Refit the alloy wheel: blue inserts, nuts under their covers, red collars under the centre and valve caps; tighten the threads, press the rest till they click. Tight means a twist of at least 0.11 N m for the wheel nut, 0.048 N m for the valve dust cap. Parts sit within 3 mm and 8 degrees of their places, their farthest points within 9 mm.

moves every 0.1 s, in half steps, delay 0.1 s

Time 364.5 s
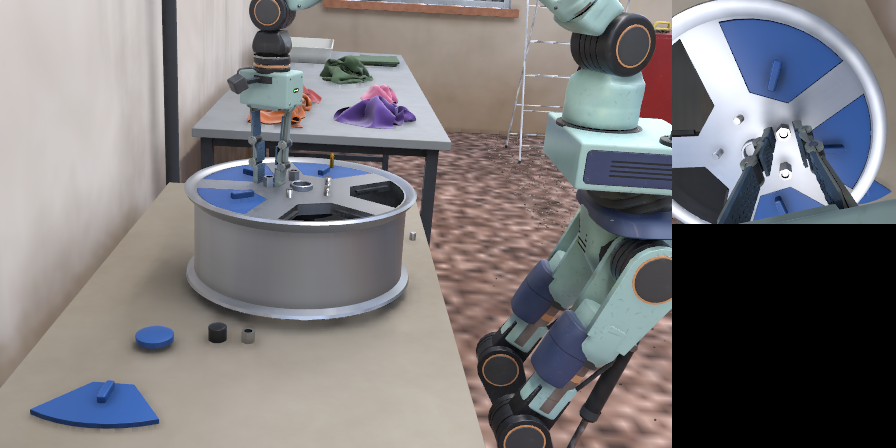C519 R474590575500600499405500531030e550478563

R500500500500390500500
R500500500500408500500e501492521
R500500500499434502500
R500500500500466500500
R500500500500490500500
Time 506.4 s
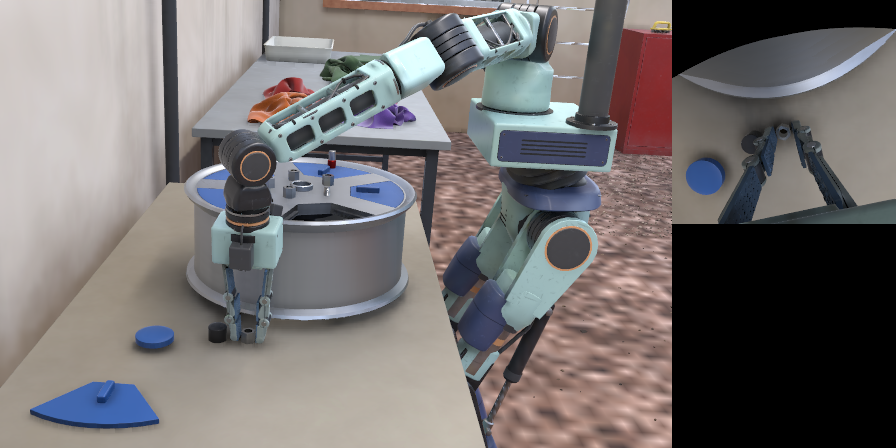C519 R472636511501599511599500488027e542531542

hold
hold
hold
hold
hold
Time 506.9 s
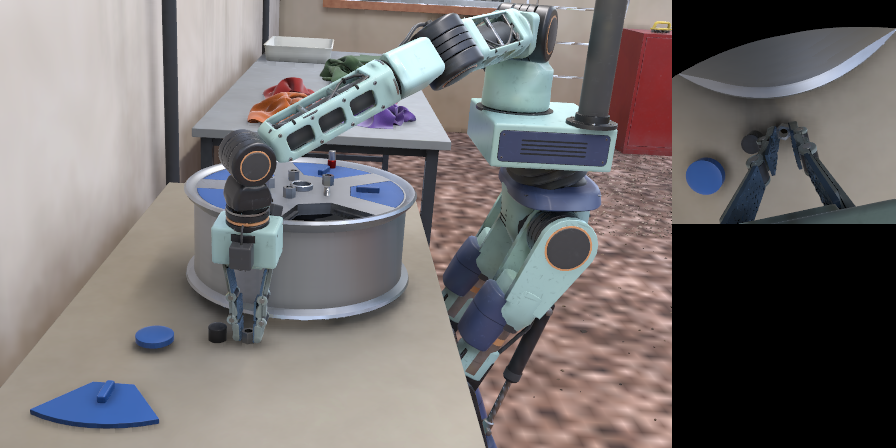C519 R472636511501599511599500488018e542531542

R500486500498498499500
R500464497498496499500
R501440493500476497500
R501430493499442494500e508456493
R499426492497416490500e506452499
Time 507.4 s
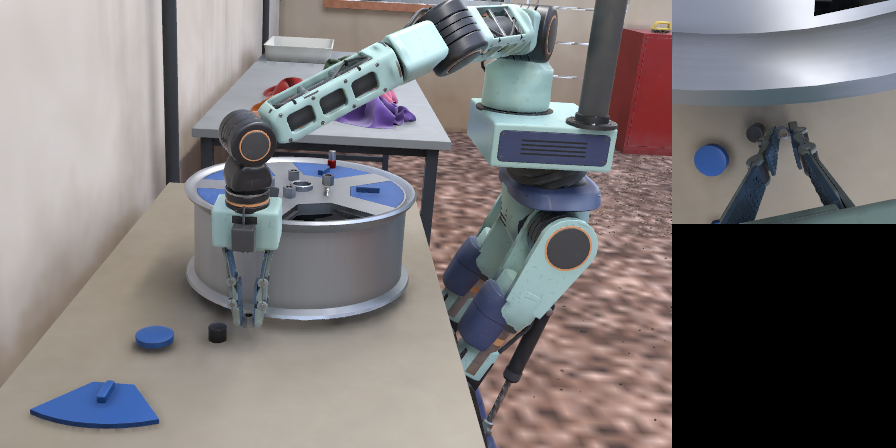C519 R472627510501600510600498502018e543526541

R498430496497408488500e497452508
R500430497497404488500e494448511
R500430500497402488500e497448513
R502432501496402489500e497450513
R502434504496402489500e498450516
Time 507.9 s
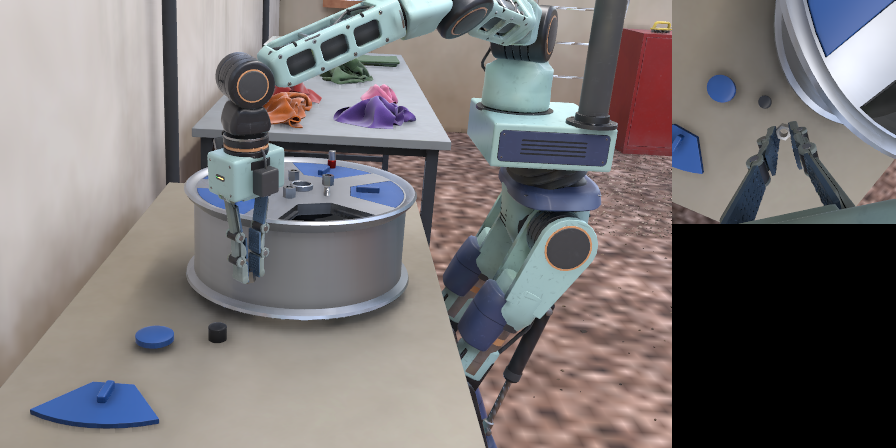C519 R472609509503600508568492573018e544511542

R502432507496400489500e499448517
R504432511496402489500
R505438522495404491500
R508444535495402491500
R512456546495402491500
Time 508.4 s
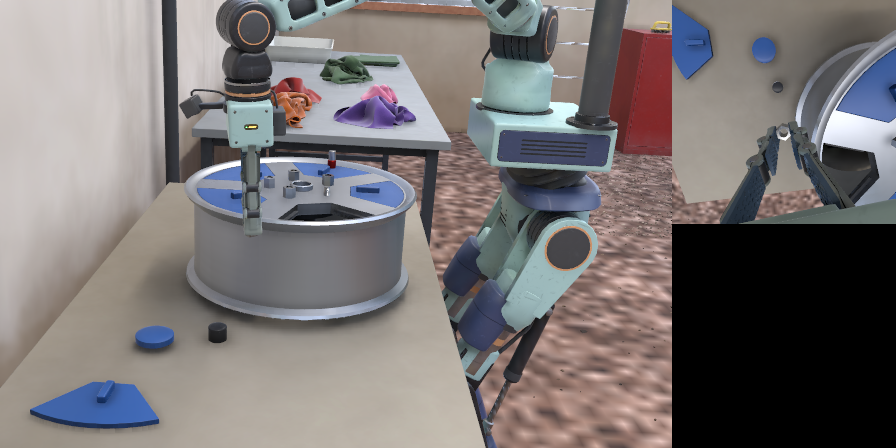C519 R473590513505600505474496596018e544496548

R516472557495402491500e507438533
R520484562493402492500e507440536
R524488563493402492500e506440541
R527490562493404492500e505442545
R531490561493402492500e504444549
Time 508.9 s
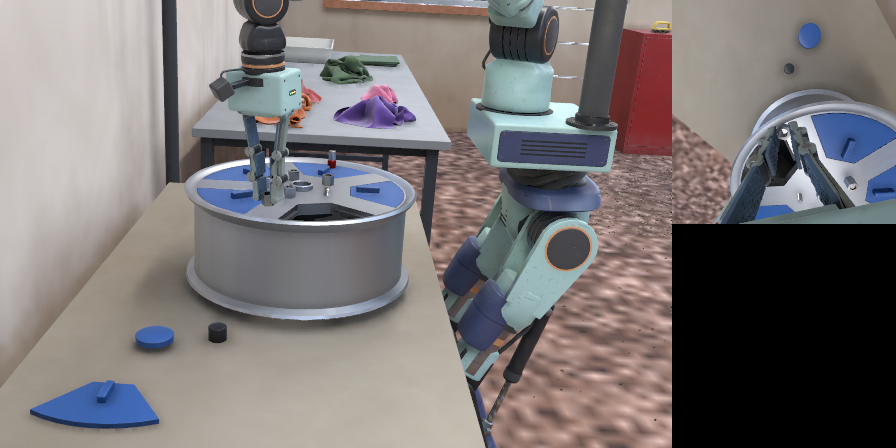C519 R478583529506600504407504537018e546478558

R532490559491402493500e504448552
R534490557491404493500
R535492559492402494500
R536490557491402495500
R536492557491402495500
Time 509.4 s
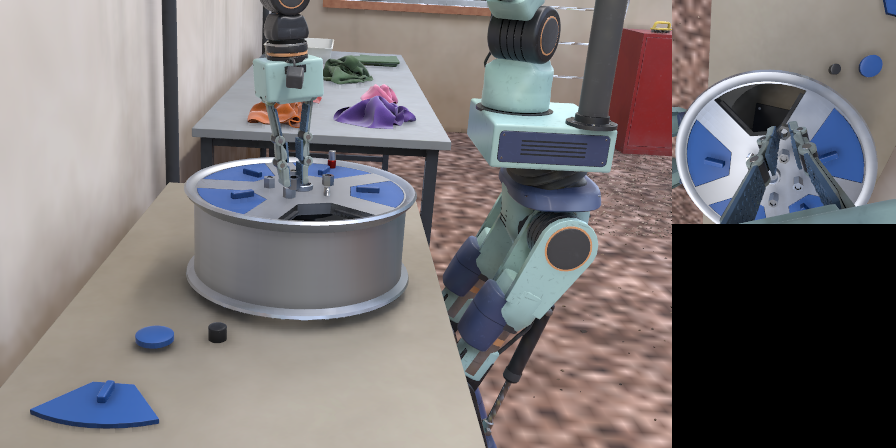C519 R487581546508600502415508448018e547463572

R536494557491402495500e508464555
R536496557489404494500e509468553
R539500560488408496500e510470554
R534508553491428498500
R526518538496456499500
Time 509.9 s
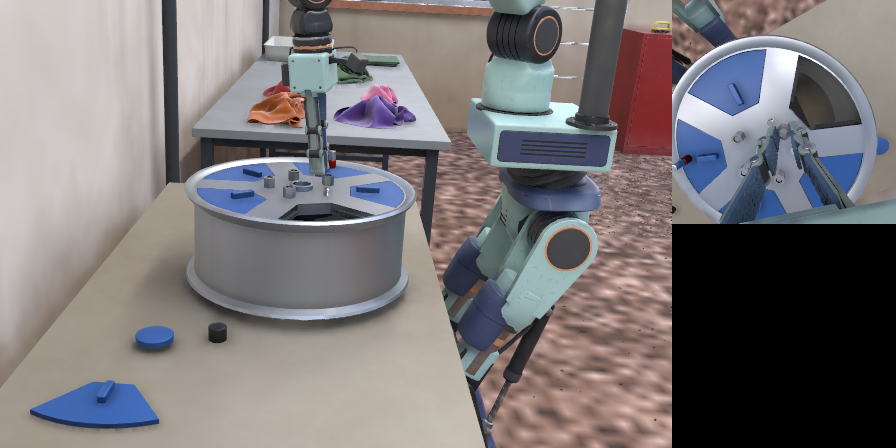C519 R497580562510600499485501401018e550454588

R514520521500480497500
hold
hold
hold
hold
R501506498499500502500
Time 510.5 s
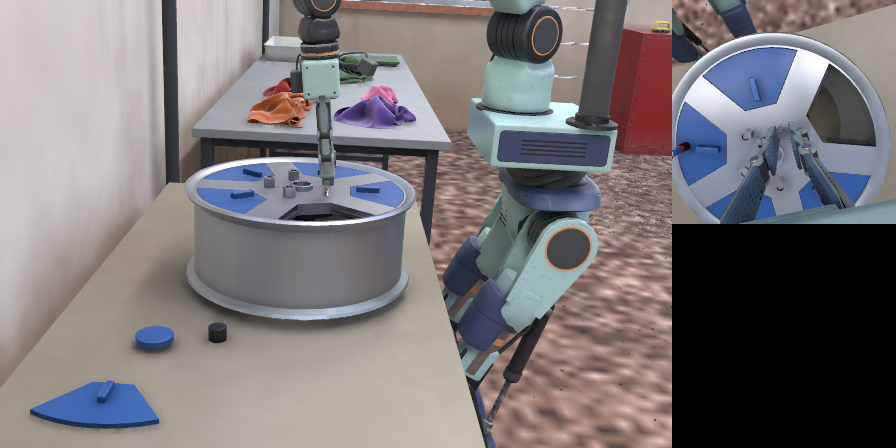C519 R499583566511599500499500400018e549452592

R501512498
R500514500
R500510500498500499500
R500506500
hold
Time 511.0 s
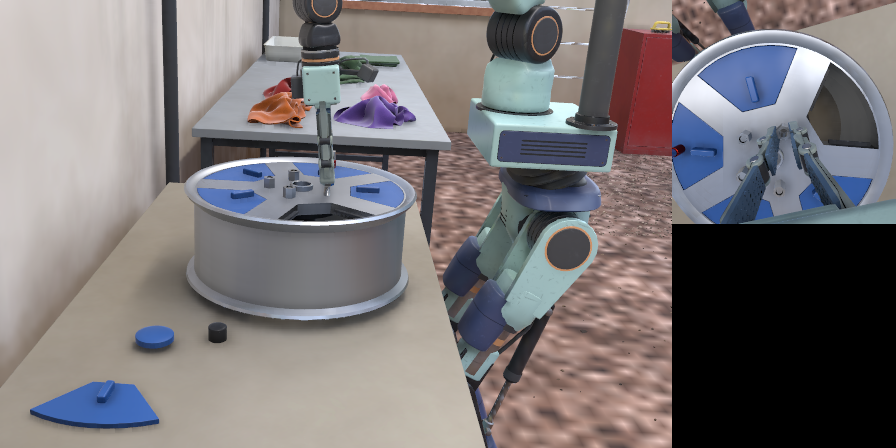C519 R500586565511599499499499400018e548453591

hold
hold
R499504502
R499508502
R500510500
R500512500
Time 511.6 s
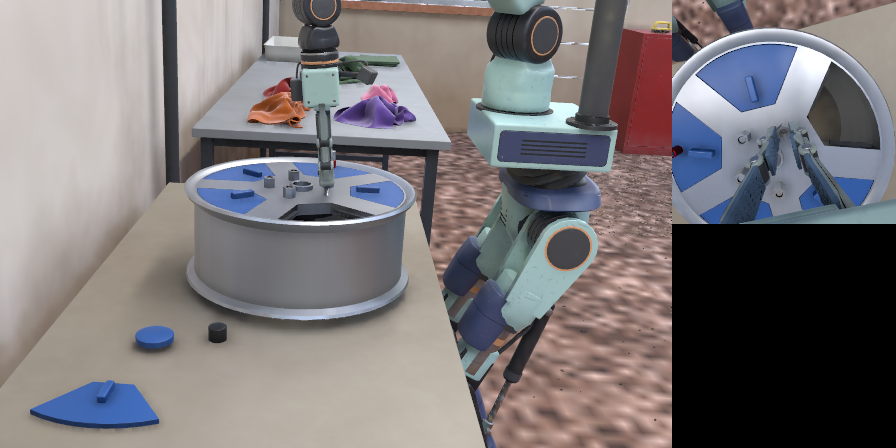C519 R499587565511599499499499400018e547454591

R500512500
R500510500
R500506500
hold
hold
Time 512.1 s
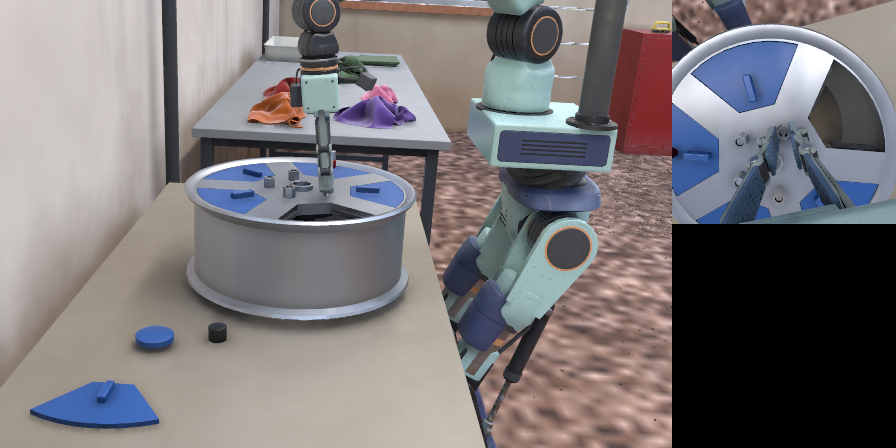C519 R499589566511599499499499400018e546455590

R500504500500524500500
R502504501500550500500
R502504501500580500500e513496490
R502504501500606500500
R503504502500618500500
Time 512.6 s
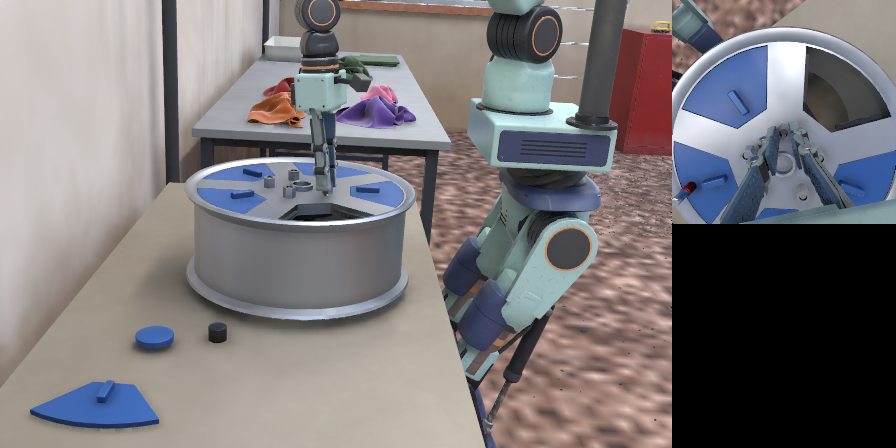C519 R499589566509599494455499411018e547454590

R503504502500618500500
R504504501500620500500e529494477
R503504500501620498500
R503504500501618498500
R503502500500620500500
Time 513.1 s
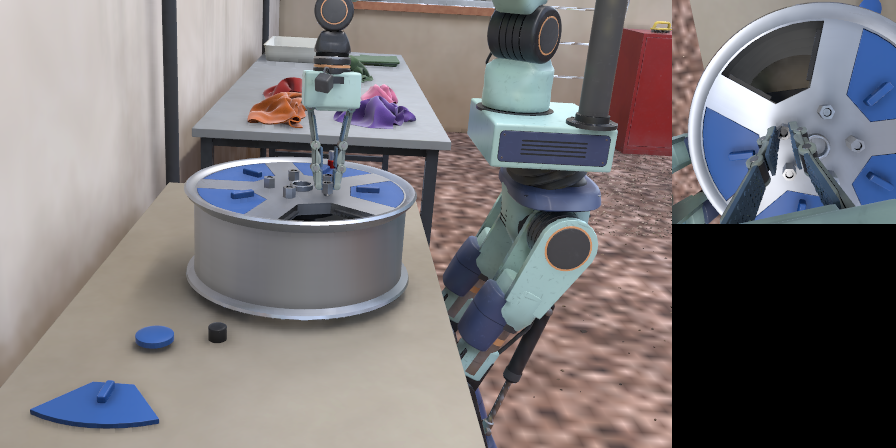C519 R500589566500599488400500500018e554452586

R503502500501620498500
R503502500501618498500e537510450
R500502500500620500500
R500502500500620500500e540522437
R500502500500620500500
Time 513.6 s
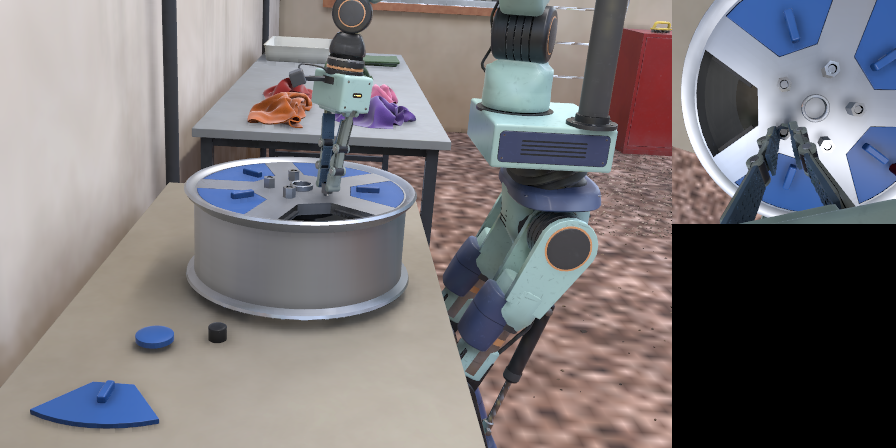C519 R501589565490599495456501590018e564453575

R500500500500618500500e540538427
R497500500499618502500
R497500500499620502500
R496500502499618502500e525558433
R496498502500618503500
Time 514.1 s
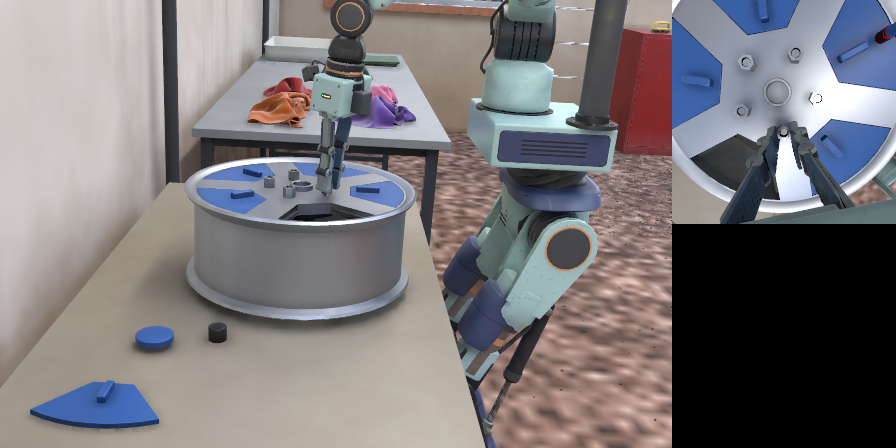C519 R501590565492600505562501579018e574464557

R496498502500620503500
R495498503500618503500
R496498505502618501500e496556461
R496498505500614503500
R496498505502592501500
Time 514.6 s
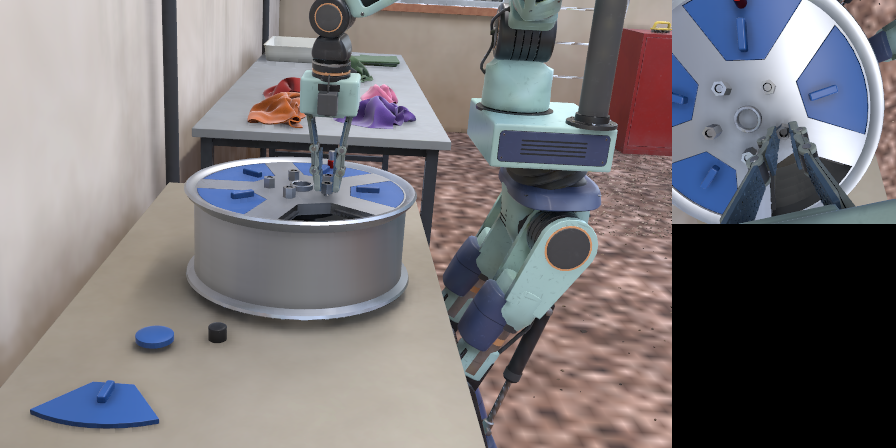C519 R500590564502600509600499490018e575479543

R496498505502566501500
R499498504502536501500e500518490
R499498504502512501500
hold
hold
